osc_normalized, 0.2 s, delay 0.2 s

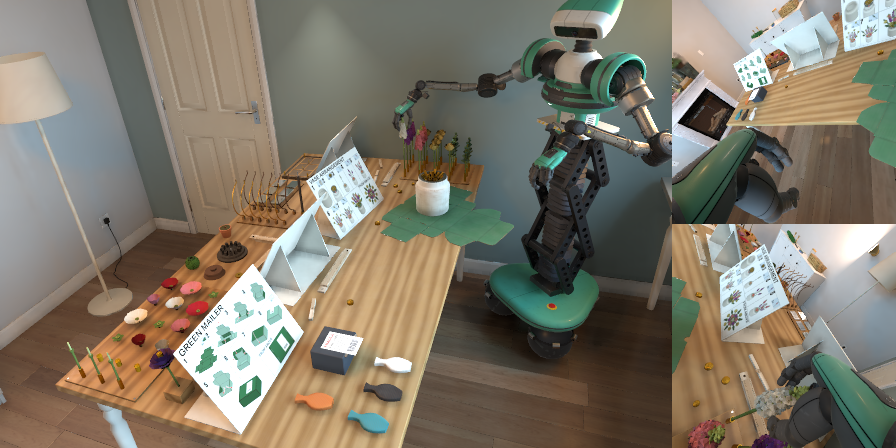R 494 -612 281, -1 0 -100, 100 -5 -1, 40, tips 15 20 125, 24 76 125, 7 74 126, -10 40 66, -21 39 60. L 419 319 325, 0 0 -100, -100 0 0, 28, tips 15 -25 124, 24 -68 126, 6 -69 125, -10 -40 66, -21 -39 60. Base. Camera 1609 1595 1152, -26 -83 -50, -93 35 -9

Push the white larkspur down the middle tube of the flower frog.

[0.002, -0.004, 0.002, 0.000, 0.000, 0.000, 0.45, 0.000, 0.014, 0.000, 0.000, -0.019, 0.000, 0.000, -0.021, 0.000, 0.000, 0.000, 0.000, 0.000, 0.000, 0.000, 0.000, 0.000, 0.000, 0.000, 0.000, 0.000, 0.41, 0.000, 0.000, 0.000, 0.000, 0.000, 0.000, 0.000, 0.000, 0.000, 0.000, 0.000, 0.000, 0.000, 0.000, 0.000, 0.000, 0.000, 0.000]
